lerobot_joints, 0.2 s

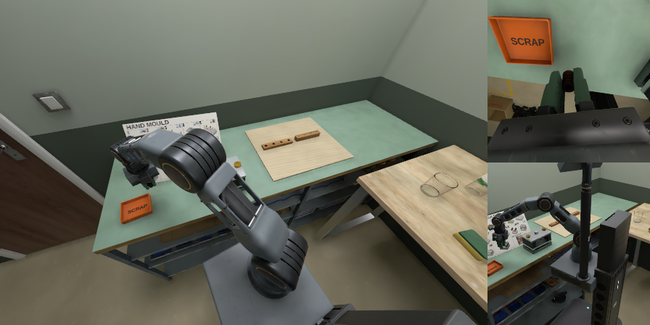R joints -31 37 81 1 57 20, 527 286 148, 6 5 -100, 18 -98 -4, 16. Torso joints 529. Base. Head -28 48. Camera 10 130 696, 59 -32 -74, -47 -88 0
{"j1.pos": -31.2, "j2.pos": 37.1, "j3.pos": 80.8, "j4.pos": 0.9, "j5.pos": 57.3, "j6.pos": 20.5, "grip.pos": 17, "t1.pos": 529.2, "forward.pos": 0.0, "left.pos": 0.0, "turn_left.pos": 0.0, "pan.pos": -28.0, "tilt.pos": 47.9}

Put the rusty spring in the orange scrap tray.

{"j1.pos": -34.8, "j2.pos": 42.9, "j3.pos": 73.4, "j4.pos": 0.5, "j5.pos": 58.6, "j6.pos": 20.5, "grip.pos": 12, "t1.pos": 529.2, "forward.pos": 0.0, "left.pos": 0.0, "turn_left.pos": 0.0, "pan.pos": -28.0, "tilt.pos": 47.9}
